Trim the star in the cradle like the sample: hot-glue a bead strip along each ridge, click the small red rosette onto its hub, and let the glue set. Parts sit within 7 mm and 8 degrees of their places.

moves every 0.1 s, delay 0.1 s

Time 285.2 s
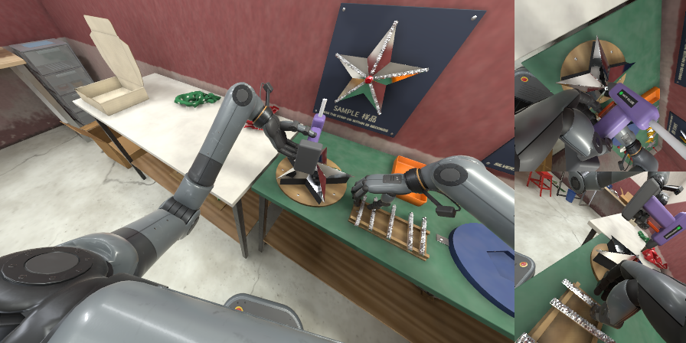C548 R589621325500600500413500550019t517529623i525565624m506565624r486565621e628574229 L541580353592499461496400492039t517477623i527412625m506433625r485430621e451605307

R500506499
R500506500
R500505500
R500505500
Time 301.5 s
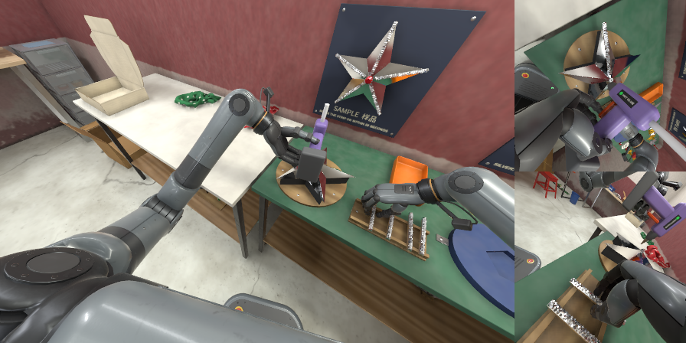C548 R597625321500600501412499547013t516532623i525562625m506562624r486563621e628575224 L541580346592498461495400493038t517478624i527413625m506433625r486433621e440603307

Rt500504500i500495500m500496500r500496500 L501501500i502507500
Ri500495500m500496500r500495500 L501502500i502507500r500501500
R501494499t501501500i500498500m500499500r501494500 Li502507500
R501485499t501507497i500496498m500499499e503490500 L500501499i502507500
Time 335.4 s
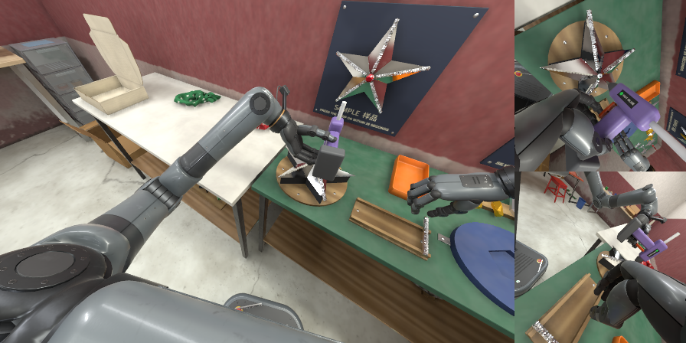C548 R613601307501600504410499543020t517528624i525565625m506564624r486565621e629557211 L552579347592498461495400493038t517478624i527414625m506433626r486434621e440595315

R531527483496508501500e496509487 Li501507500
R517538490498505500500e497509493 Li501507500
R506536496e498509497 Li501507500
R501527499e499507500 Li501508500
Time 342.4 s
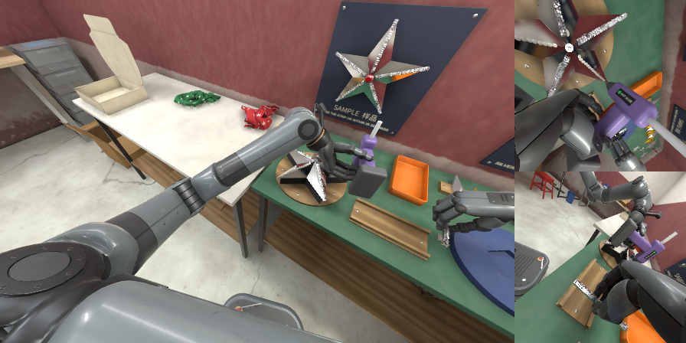C548 R624605301500600499415500553005t517536623i525558625m506557624r487554621e627561206 L577588339592499461496400493033t517475624i527418625m506432626r486434621e457596315

R478483525499516503500t500512496e503485507 L499495500t500478494i502507500m500518493
R474491529499518503500 L499484500t500481495i502506500m500516493r500501500
R473497529499518503500 L495473501t500482496i502507500m500515494
R473499529500519504500 L486466503500501500500t501482496i502507500r499500500
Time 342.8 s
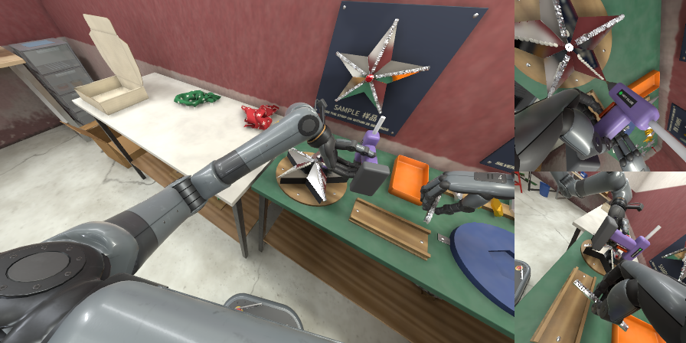C548 R615599312495600498429498570005t516535623i524558624m506557624r487555621e628555209 L577583339592499461495400493037t516477624i527415625m506433626r486434621e457594315

R473500530500519504500 L473468506t501483496i502508500m500514495
R472500530500519503500 L460481508t501483496i502507500
R473500530500519503500 L450493511500500499500i502507500m500513495
R473500530500519504500 L447499511t501484497i502507500
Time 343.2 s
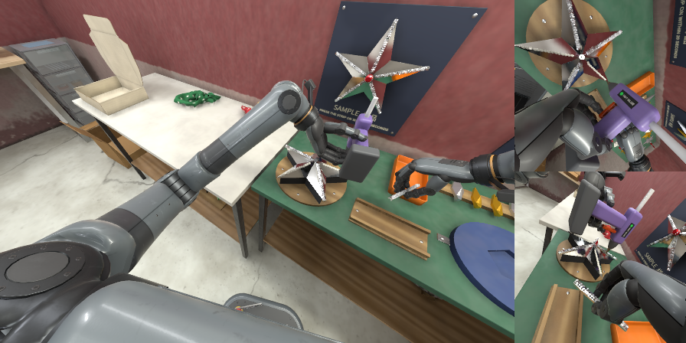C548 R603599324490599499451496587005t516535623i524558624m506557624r487555621e629546215 L564573342592499461496400493038t516477624i527414625m506433626r486433621e451591318

R474500530500519504500 L448500511i502507500
R473501530500519504500 L449501511i502507500
R473501529499519503500 L448501511i501507500
R472500530499519503500 L447501510i501508500
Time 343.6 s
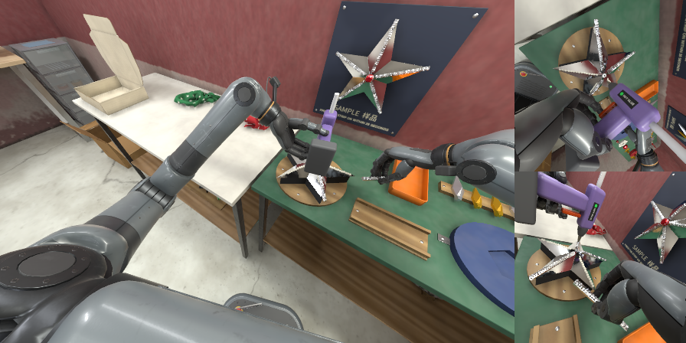C548 R592599337484599501477495597005t516535623i524558624m506557624r487555621e631551225 L542573347592498461495400493038t516478624i527414625m506433626r486433621e436594314

R472500530500519503500 L448500511i501508500
R472500529500519503500 L450500510i501507500
R474502528500518503500 L456500509t502484497i501507500
R475509527500517503500 L466501507i501507500
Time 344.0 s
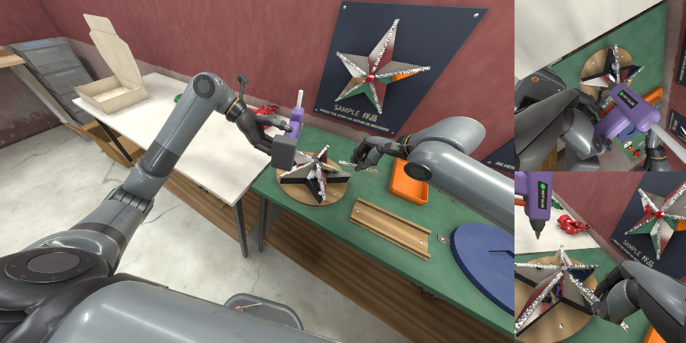C548 R581599350480598505505496600005t516535623i524558624m506557624r487555621e630564239 L521573351592498461495400493038t516478624i527414625m506433626r486433621e424595309

R480516521500514502500 L478501505i501508500
R490521511500509501500 L490500502i501508500
R499519503 Li501508500
R502511499 Li501508500
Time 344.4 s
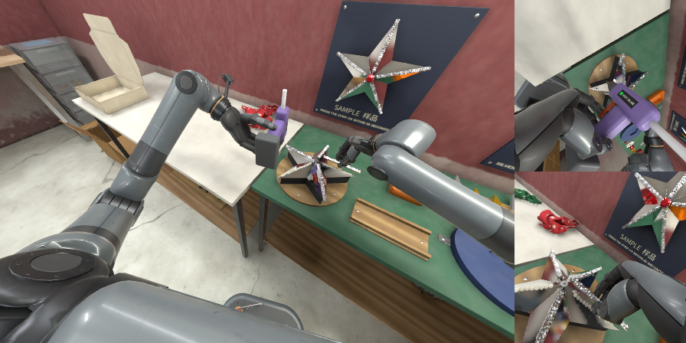C548 R575607357479597508523497597005t516535623i524558624m506557624r487555621e625575251 L513573353592498461495400493038t517478624i527414625m506433626r486433621e419594306

R500503499 Li501508500
Li501508500
Li501508500
Rt501512496m500499500r500496498 Li501508500
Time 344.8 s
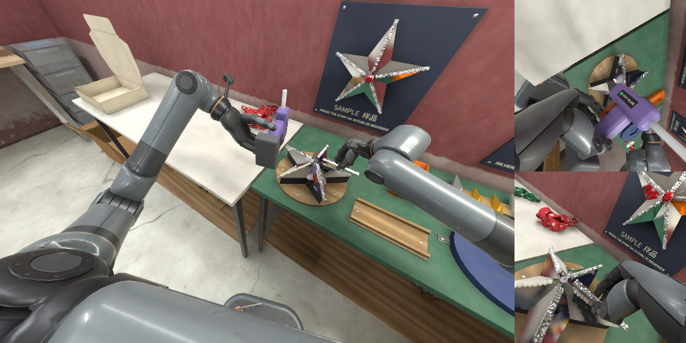C548 R575608357479597508522497597005t516535623i524558624m506557624r487555621e624576251 L513573353592498461495400493038t517478624i527414625m506433626r486433621e419594306

Li501508500
R501499499 Li501508500
Li501508500
Li501508500
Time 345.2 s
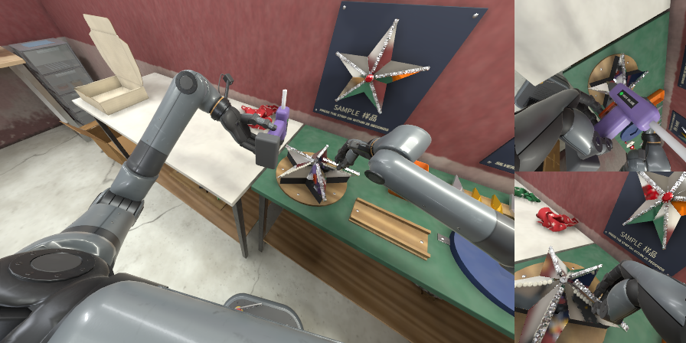C548 R575608357479597508522497597006t516535623i524558624m506557625r487554620e624576251 L513573353592498461495400493038t517478624i527414625m506433626r486433621e419594306

Li501508500
Li501508500
Li501508500
R498503500500499501500 Li501508500
R497507500 Li501508500
R497509500 Li501508500
R498508500 Li501508500
